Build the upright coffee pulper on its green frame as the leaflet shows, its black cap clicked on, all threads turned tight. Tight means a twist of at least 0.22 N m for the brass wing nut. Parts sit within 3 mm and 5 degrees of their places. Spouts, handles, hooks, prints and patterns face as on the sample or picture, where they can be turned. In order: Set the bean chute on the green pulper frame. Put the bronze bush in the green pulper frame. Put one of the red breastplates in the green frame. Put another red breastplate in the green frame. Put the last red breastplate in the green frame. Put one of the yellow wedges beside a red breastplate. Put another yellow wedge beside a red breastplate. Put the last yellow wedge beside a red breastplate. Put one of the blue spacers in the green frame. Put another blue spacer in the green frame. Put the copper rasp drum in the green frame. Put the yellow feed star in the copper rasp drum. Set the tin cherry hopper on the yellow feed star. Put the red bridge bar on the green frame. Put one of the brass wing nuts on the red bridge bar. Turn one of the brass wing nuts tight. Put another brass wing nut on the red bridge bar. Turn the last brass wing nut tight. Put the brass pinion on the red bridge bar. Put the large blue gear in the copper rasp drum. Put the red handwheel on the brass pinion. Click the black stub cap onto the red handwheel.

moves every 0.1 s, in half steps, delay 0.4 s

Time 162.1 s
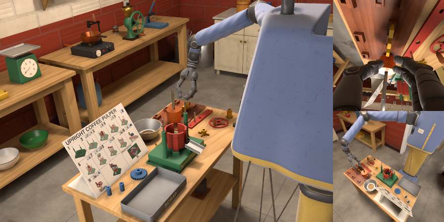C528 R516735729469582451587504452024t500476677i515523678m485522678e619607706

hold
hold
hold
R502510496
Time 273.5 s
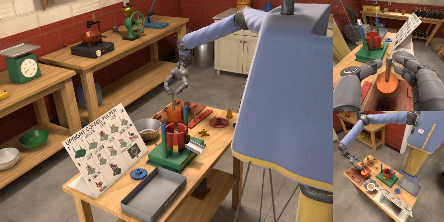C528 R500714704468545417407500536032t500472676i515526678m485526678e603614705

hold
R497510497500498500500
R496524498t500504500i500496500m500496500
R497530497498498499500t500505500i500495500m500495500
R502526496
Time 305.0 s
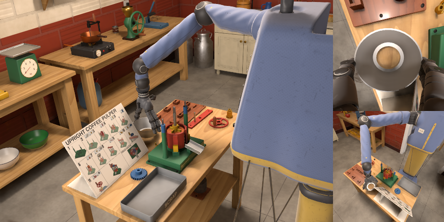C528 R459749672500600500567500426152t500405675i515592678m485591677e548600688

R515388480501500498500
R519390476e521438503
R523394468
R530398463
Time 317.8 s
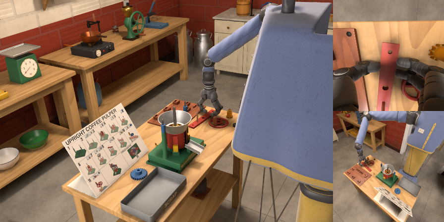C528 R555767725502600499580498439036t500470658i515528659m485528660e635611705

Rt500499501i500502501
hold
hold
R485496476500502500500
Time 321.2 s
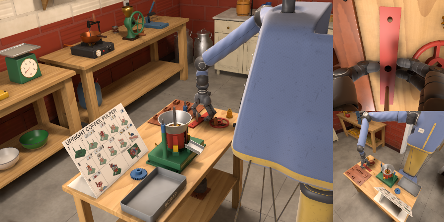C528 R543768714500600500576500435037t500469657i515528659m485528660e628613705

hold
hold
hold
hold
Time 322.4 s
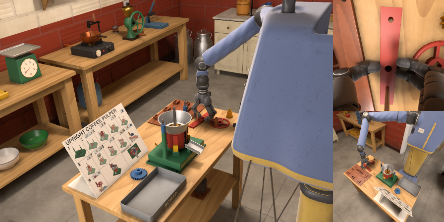C528 R544768713500600500576500435033t500471657i515527659m485528659e628613705

hold
R499492497i500488496m500487495
Rt500517491m500488496
R502490501t500516491i500489497m500489496
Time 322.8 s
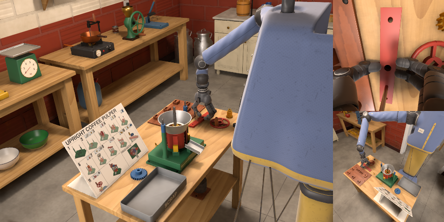C528 R544766713501600499576498435032t500471659i515526659m485526659e629612705

R508490506i500490497
R520488515t500514492i500491497m500490496
R530490526m500491496
R540490537t500513493i500492498m500492497
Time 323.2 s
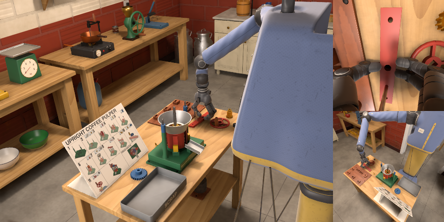C528 R544766713501600499576498435032t500471660i515526659m485526660e629612705

R543492541
R542496538t500512493e518496499
R535500531i500492497m500493497
R522502520
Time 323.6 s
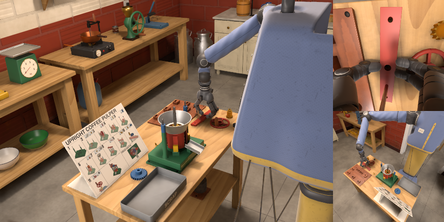C528 R549765718501600499576498435032t500471660i515526659m485526660e632612705

R515506511t500510494
R507506503i500492496
R503506499t500508496i500494498m500494498
Rt500503499i500498500m500498500
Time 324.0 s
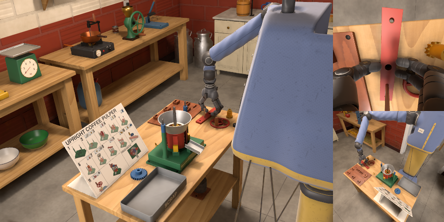C528 R556765725501600498576498435032t500472659i515526661m485526661e638610705

Rt500500501i500501501m500501501
Rt500498500i500503501m500503501
Rt500497500i500504501m500505501
Rt500495500i500506500m500506500
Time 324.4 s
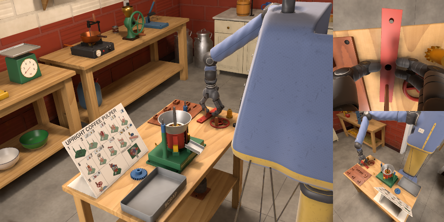C528 R557766727501600499576498435032t500472659i515526660m485526660e638611704

Rt500491501i500509501m500509501
R502496496i500507501m500506501
Rt500496501i500504501m500503501
hold
Rt500501500i500499500
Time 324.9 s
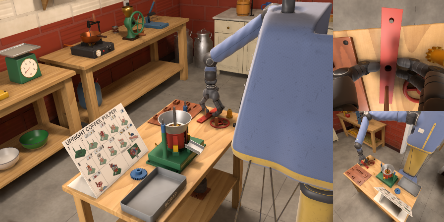C528 R558767727501600499576498435039t500469659i515530661m485530661e638611704

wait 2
R497502492
R493506486500502500500t500504499i500496499m500496499
R492506488t500512499i500488499m500488499
R497504492t500505499i500497499m500497499
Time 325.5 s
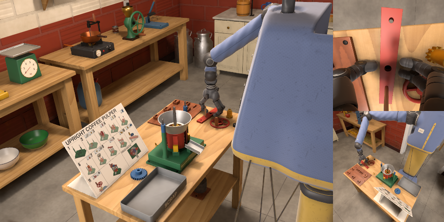C528 R558767727501600499576498435050t500463660i515535662m485535662e638611704

Rt500513495i500489496m500489496
Rt500516492i500487494m500487494
R503502497t500517492
Ri500487495m500487495
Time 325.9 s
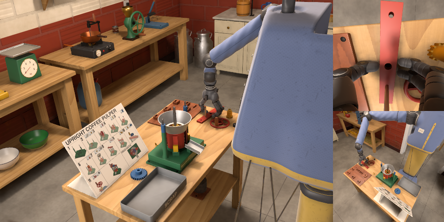C528 R556768725501600499576498435038t500469659i515529661m485529661e637612705

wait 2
R502494496
R502488496
R502480496
R501472498
R501478498
R501484498
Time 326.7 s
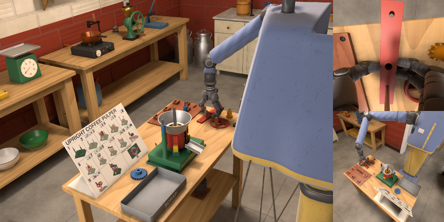C528 R556769725501600499576498435034t500471658i515528659m485528659e637612705

hold
hold
hold
hold
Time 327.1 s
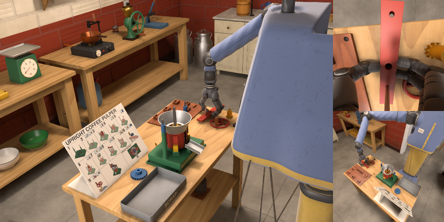C528 R557766725501600499576498435034t500471658i515528659m485528659e639611704

R500480496
R501464494
R500440485
R500426471500498500500
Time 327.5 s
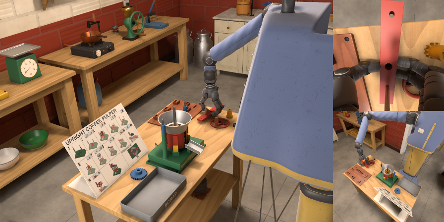C528 R557765725501600499576498435034t500471658i515528659m485528659e639611704

R497412453e528474497
R497410433498498499500e530474496
R494414419498496499500e526478496
R497424409e521486496
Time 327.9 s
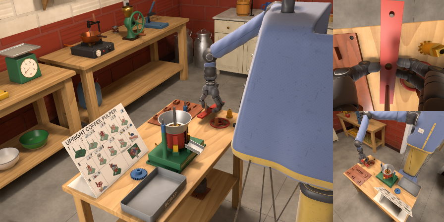C528 R557758723501600499576499435034t500471658i515528659m485528659e642609704

R494432404500498500500e514486498
R494438399498498499500
R491440397498496499500
R489442397498496499500
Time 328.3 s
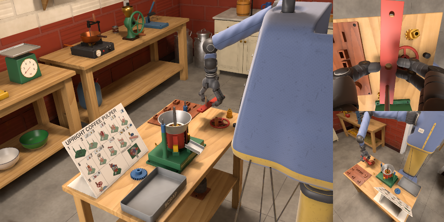C528 R556740709501600499577499436034t500471658i515528659m485528659e650604703

R486444398498496499500
R479442399
R472442400498496499500
R465442401
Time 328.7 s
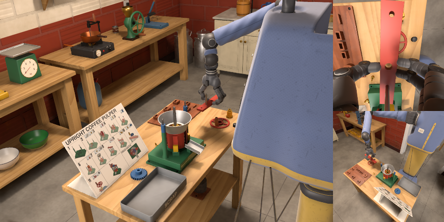C528 R554728689500600499578499438034t500471658i515528659m485528659e652601702

R461442406498496499500
R453440407
R447440411498496499500
R442442413e398460503
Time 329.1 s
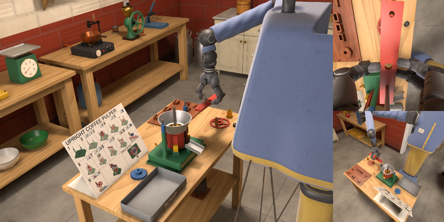C528 R549717669500600499580499440034t500471658i515528659m485528659e646599704

R439444416498496499500e393452499
R434442421e392458492
R431444424498498499500e394462488
R432448426500498500500e394440482
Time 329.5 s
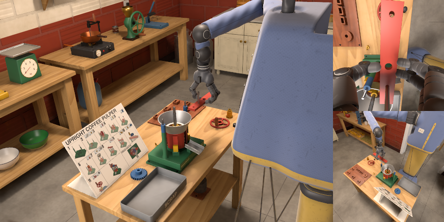C528 R539706651500600499581499442034t500471658i515528659m485528659e629596706

R431448428500496500500e391404469
R431452428e392388457
R437464435e412418461
R446478443e429458468
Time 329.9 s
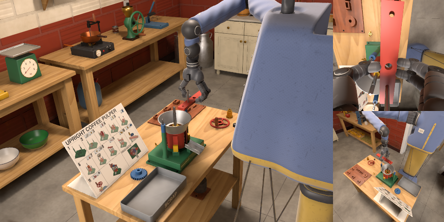C528 R527697637501600499582499443034t500471658i515528659m485528659e605586705

R468500464497498501500e459496484
R484516482
R496516494
R502508496
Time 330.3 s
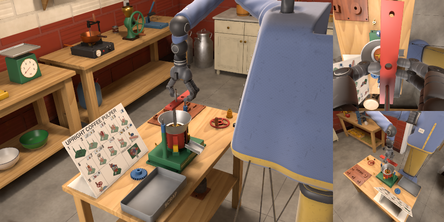C528 R511688622501600500583499444034t500471658i515528659m485528659e580566697

hold
hold
R500494496
hold
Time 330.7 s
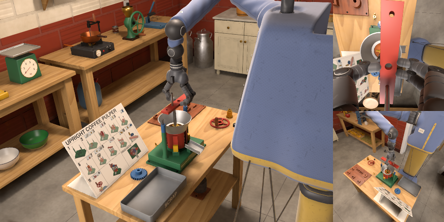C528 R507691619501600498584498445034t500471658i515528659m485528659e573566695

hold
R501496498
R502498496
hold
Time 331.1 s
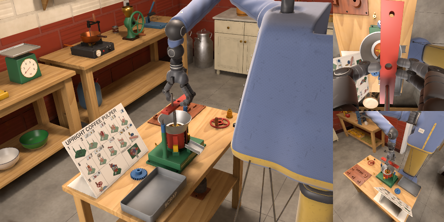C528 R507691618501600498584498445034t500471658i515528659m485528659e573567695

hold
hold
R493498501
R484502506
R478508510503500499500
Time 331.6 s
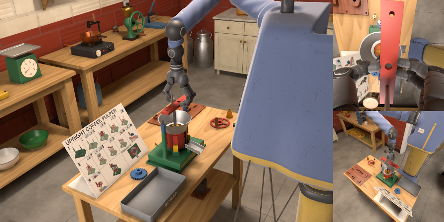C528 R507691618501600498584498445034t500471658i515528659m485528659e573567695

R475510513
R478512510
R484514506
R493512501500498500500
R499508497
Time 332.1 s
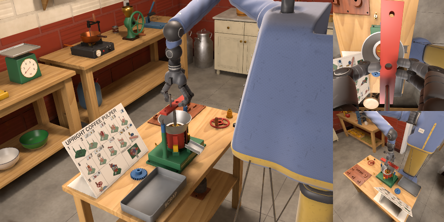C528 R504693620501600499584498445034t500471658i515528659m485528659e571568694

R502508496
R502510496e498508499
R502512496e501510503
R502510496e503510503
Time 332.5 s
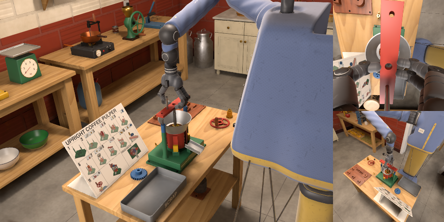C528 R501697622502600499584498446034t500471658i515528659m485528659e569571694

R501510498e503510503
R501508498
hold
R502498496
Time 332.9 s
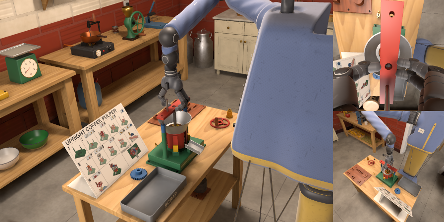C528 R501700622502600499584498446034t500471658i515528659m485528659e568572694

hold
hold
hold
R499502497
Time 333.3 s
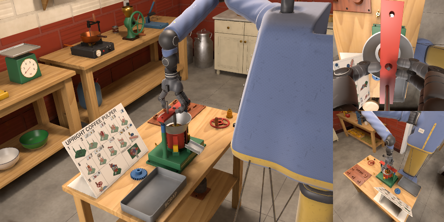C528 R501702622502600499584498446034t500471658i515528659m485528659e567573694

R499510497
R501514498
R502514496502500501500
R502512496
R500512496
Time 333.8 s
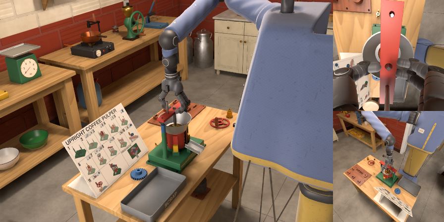C528 R501703622502600499584498446034t500471658i515528659m485528659e567574694

R501506498
R501500498
R501496498
hold
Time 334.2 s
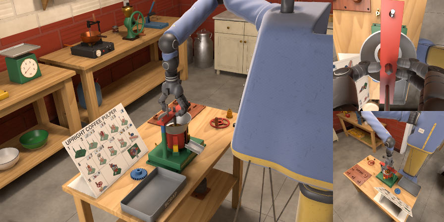C528 R501707622501600500584499446034t500471658i515528659m485528659e566577694

hold
R502496496t500508497i500493498m500493498
Rt500499500i500499500m500499500
Rt500498500i500501500m500501500
Rt500498500i500503500m500503500
R499496497t500497500i500504500m500504500
R499494497t500495501i500506501m500506501
